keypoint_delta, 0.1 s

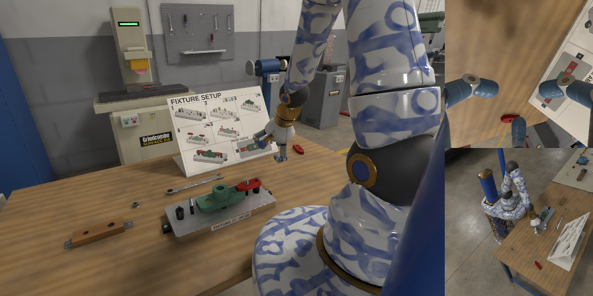R 156 344 727, -9 86 50, -23 -50 83, 50, tips 0 -33 134, 28 17 134, -29 17 134. Base. Camera 449, -2 41 91, 100 4 0

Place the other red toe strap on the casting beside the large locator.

R500500500t500500500i500500500m500500500 B527471501
